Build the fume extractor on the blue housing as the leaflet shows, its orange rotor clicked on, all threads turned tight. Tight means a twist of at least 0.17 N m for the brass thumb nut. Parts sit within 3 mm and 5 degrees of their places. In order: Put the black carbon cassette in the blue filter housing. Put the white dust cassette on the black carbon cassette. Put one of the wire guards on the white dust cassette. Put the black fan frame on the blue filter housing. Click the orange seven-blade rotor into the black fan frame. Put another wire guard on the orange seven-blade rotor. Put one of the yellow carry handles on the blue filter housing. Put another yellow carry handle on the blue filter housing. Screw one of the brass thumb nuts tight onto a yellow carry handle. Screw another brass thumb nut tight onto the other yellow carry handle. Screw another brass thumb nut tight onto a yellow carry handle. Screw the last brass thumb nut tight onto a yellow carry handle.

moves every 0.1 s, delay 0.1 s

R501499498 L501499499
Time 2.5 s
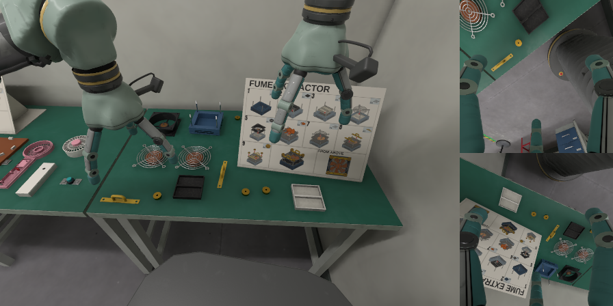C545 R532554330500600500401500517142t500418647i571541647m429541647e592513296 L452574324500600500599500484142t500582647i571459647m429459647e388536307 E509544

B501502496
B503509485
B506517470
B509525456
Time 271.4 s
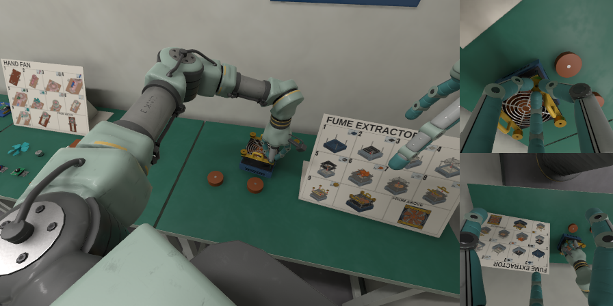C547 R577553303500600500421500562142t500418647i571541647m429541647e613512245 L538634371500600500483500401015t500516645i513493645m487492645e472552355 E538546

L500498498500426500500
L499498499500424500500t500502501m498499501
L500498499500424500500
L499499499500424500500
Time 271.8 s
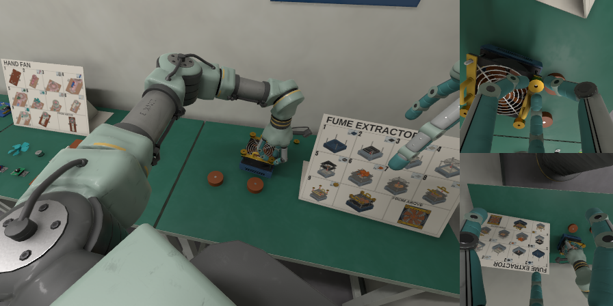C547 R577553303500600500421500562142t500418647i571541647m429541647e613512245 L538634371500600500564500423026t500521647i518490646m482490647e471555355 E538546

L500499498500424500500
L500499499500424500500
L500499498500424500500
L500498499501424500500
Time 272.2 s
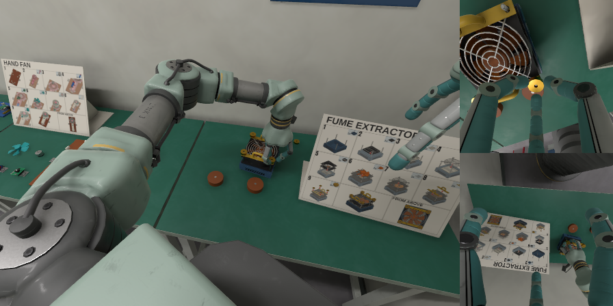C547 R577553303500600500421500562142t500418647i571541647m429541647e613512245 L538634371500600499600500501026t500521647i518489646m482490647e471558355 E538546

L500498498501424500500
L500498498500424500500
L500499498500424500500
L499499499500424500500e502518498
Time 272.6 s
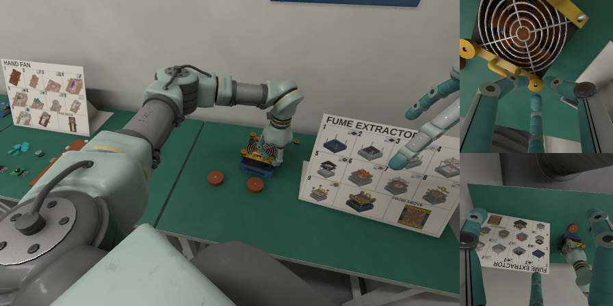C547 R577553303500600500421500562142t500418647i571541647m429541647e613512245 L538634371500600500562500578026t500521647i518490646m482490647e470562355 E538546

L500499499500424500500
L499499499500424500500
L499499499500424500500
L500498499500424500500
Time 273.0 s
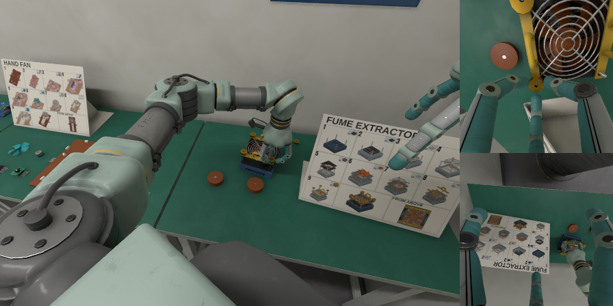C547 R577553303500600500421500562142t500418647i571541647m429541647e613512245 L538634371500600500490500599026t500521647i518490646m482490647e469566355 E538546

L500498498500424500500
L500498498500424500500
L500499498500424500500
L500499498500424500500
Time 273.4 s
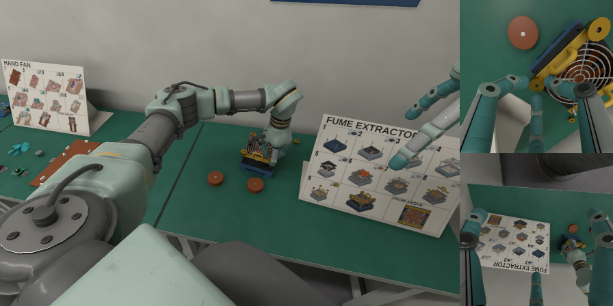C547 R577553303500600500421500562142t500418647i571541647m429541647e613512245 L538634371500600500411500546026t500521647i518490646m482490647e469572353 E538546

L500499499500424500500
L500498499500424500500
L500499499500428500500
L500498499500448500500
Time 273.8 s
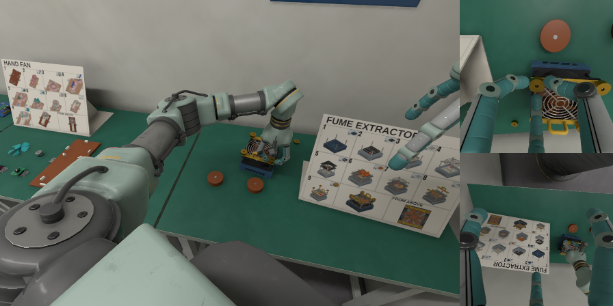C547 R577553303500600500421500562142t500418647i571541647m429541647e613512245 L538634371500600500408500461026t500521647i518490646m482490647e470578352 E538546

hold
hold
hold
hold
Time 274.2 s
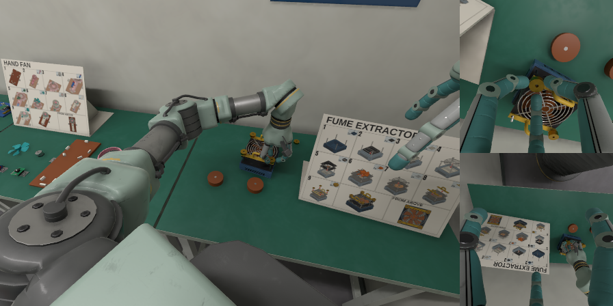C547 R577553303500600500421500562142t500418647i571541647m429541647e613512245 L538634371500600500420500440026t500521647i518490646m482490647e470579352 E538546

L500499498
L500500498500505500500t500494500i496502500m505503500
L500501498500514500500
L500501499500531500500t500494500i496502500
L499501499501550500500t500498499m502501499
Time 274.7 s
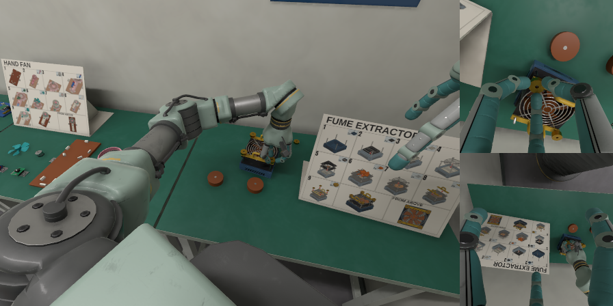C547 R577553303500600500421500562142t500418647i571541647m429541647e613512245 L538634371500600500412500452019t500517648i515491646m484492647e470579352 E538546

L499501499501565500500t500495497i497502498m506502497
L500500499500573500500t500493497i494504497m509504496
L500500499500576501500i495504497
L500500499500576500500
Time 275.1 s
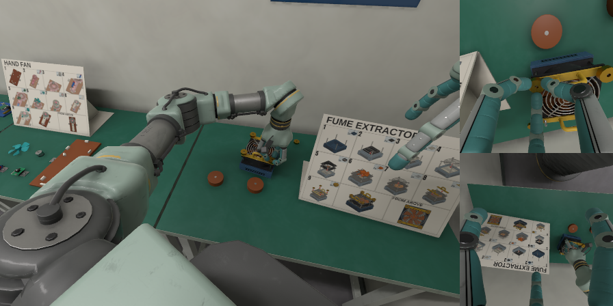C547 R577553303500600500421500562142t500418647i571541647m429541647e613512245 L538634371500600500404500528016t500516647i513492646m486492646e469573353 E538546

L500500499500576500500m507503497
L500501498500576500500
L499501498500577500500
L499501498500577500500t500495497i495503497m506503497
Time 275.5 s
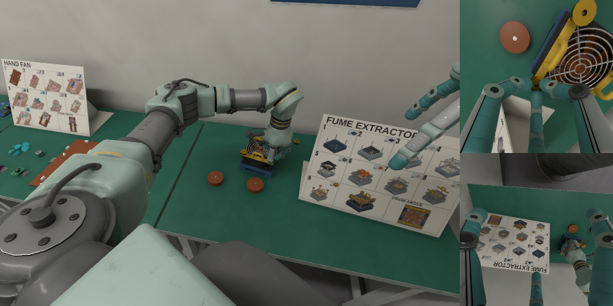C547 R577553303500600500421500562142t500418647i571541647m429541647e613512245 L538634371500600500461500592011t500513646i513492645m489494645e469568355 E538546

L499501499500577500500i494504496m507504496
L499501499500577500500
L499501499500577500500
L500501499501576500500
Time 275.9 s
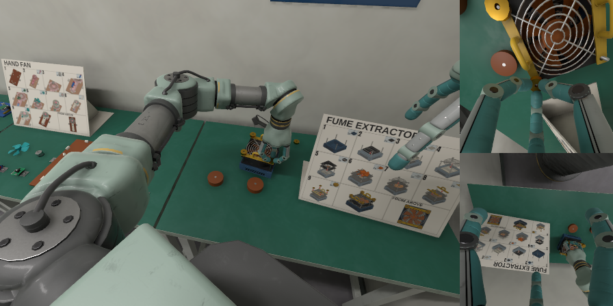C547 R577553303500600500421500562142t500418647i571541647m429541647e613512245 L538634371500600499547500588011t500512645i513492645m489494645e470563355 E538546

L500501499501576500500
L500501499501577500500
L500501499500577500500
L500501499500577500500
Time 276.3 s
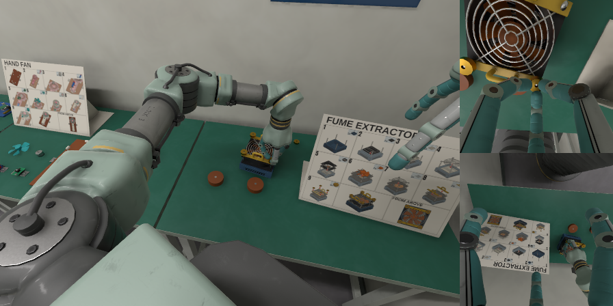C547 R577553303500600500421500562142t500418647i571541647m429541647e613512245 L538634371500600500598500520011t500512645i513492645m488494645e471559356 E538546

L501501499500577500500
L501501499501577500500
L501501499501577500500
L500501499500577500500
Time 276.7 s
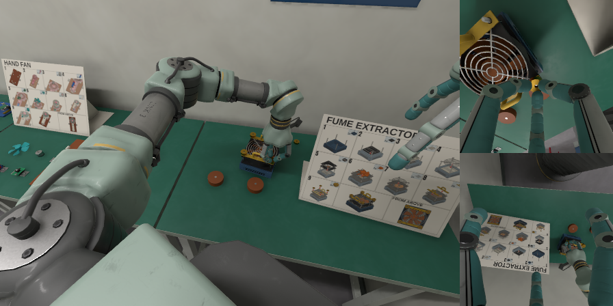C547 R577553303500600500421500562142t500418647i571541647m429541647e613512245 L538634371500600500578500437011t500512645i511490644m487495645e472555356 E538546

L500501498500577500500
L500501499500577500500
L500501499500577500500
L500501499500577500500
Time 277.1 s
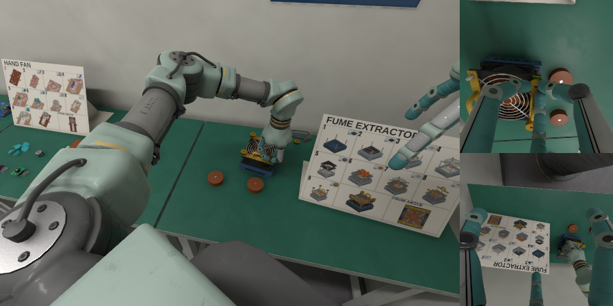C547 R577553303500600500421500562142t500418647i571541647m429541647e613512245 L538634371500600500500500400012t500511644i511489644m485499645e473552355 E538546

L500501498500564500500
L500501498501540500500
L500501499500519500500
hold
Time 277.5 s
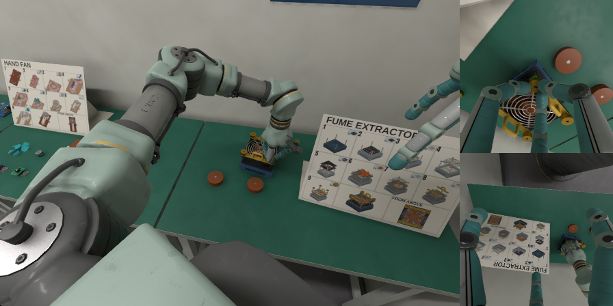C547 R577553303500600500421500562142t500418647i571541647m429541647e613512245 L538634371500600500447500415013t500511644i509486644m484502644e473551355 E538546

hold
hold
L501499499501491500500i497509498m509497497
L501497499501479500500t500501500i500507499m506495498
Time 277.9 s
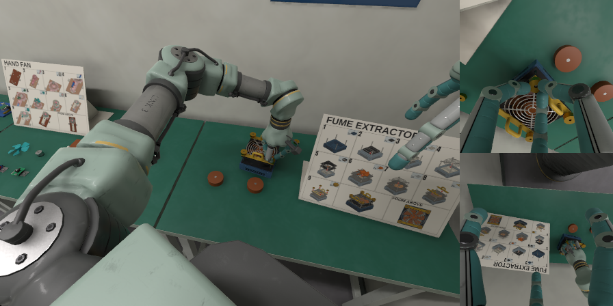C547 R577553303500600500421500562142t500418647i571541647m429541647e613512245 L538634371500600499448499415013t500511644i509487644m485502644e473551355 E538546

L501497499501462500500t500508502i506503501m498492501
L501497498500448500500t500513502i510498502m493489502e500509501
L501497497500438500500t500513502i511498502m492488502
L500498498500435500500t500508501m494492502
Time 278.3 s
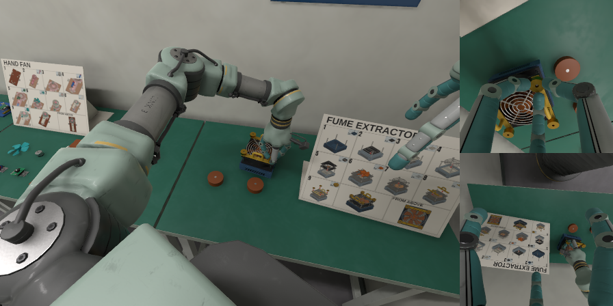C547 R577553303500600500421500562142t500418647i571541647m429541647e613512245 L538634371500600500498500400027t500523646i518488646m481492646e473552355 E538546

L499498498501434500500
L498499499501434500500m498497501
L499498499500433500500m499499500
L499499499500433500500t500499500
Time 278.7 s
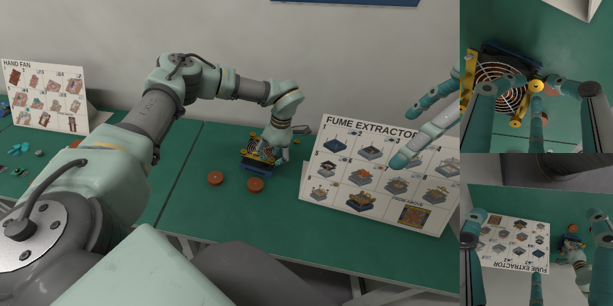C547 R577553303500600500421500562142t500418647i571541647m429541647e613512245 L538634371500600500561500421035t500526647i522488647m478487647e472554355 E538546

L500499498500433500500
L500499498501435500500
L500501498501445500500
L500503499500456500500
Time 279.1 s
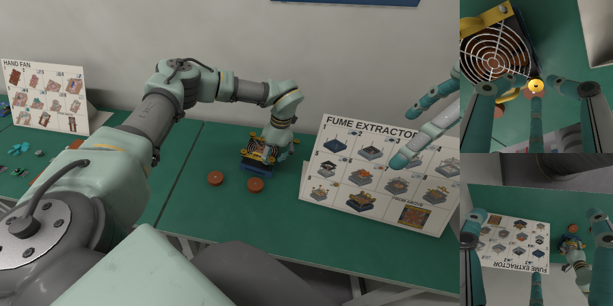C547 R577553303500600500421500562142t500418647i571541647m429541647e613512245 L538634371500600500600500493034t500525647i522488647m478487647e471558355 E538546

L500505499500471500500
L500506499500482500500
L500505498500491500500
hold
